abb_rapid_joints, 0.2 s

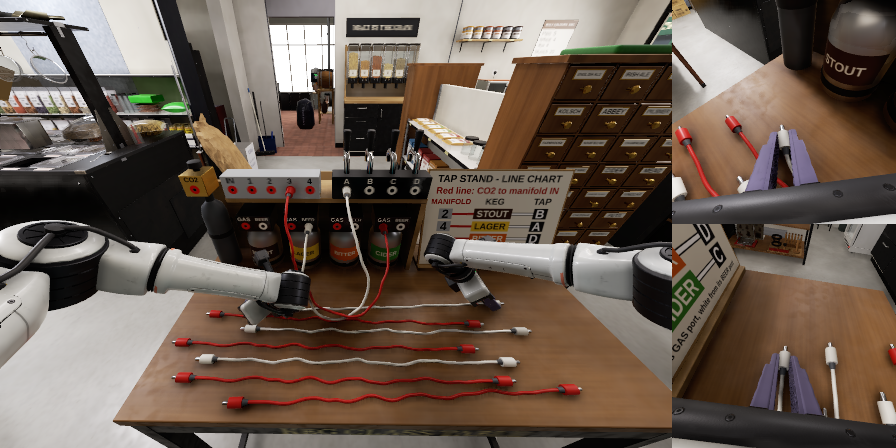R joints 84 33 -113 74 -119 95 -42, 531 -418 17, -1 -71 -71, -100 1 0, 16. L joints 87 20 -118 95 -130 93 -43, 537 223 17, 44 56 -70, 78 -62 1, 16. Torso joints 347. Base. Head 0 35. Camera 157 0 534, 82 0 -57, 0 -100 0
T_ROB_R: MoveAbsJ [84.0,33.1,-113.5,73.5,-119.5,95.4,-42.1], vmax, fine, tool0;
T_ROB_R: g_MoveTo 15.7;
T_ROB_L: MoveAbsJ [86.7,20.0,-118.1,94.9,-130.1,92.9,-42.8], vmax, fine, tool0;
T_ROB_L: g_MoveTo 16.3;
Set_torso [347.3];
Set_base [0.0,0.0,0.0];
Set_head [0.0,35.0];

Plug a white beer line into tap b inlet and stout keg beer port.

T_ROB_R: MoveAbsJ [85.0,33.7,-113.4,74.9,-119.4,96.1,-42.4], vmax, fine, tool0;
T_ROB_R: g_MoveTo 0.2;
T_ROB_L: MoveAbsJ [87.3,20.4,-117.8,95.6,-129.4,93.3,-43.2], vmax, fine, tool0;
T_ROB_L: g_MoveTo 0.0;
Set_base [-0.1,0.0,0.0];
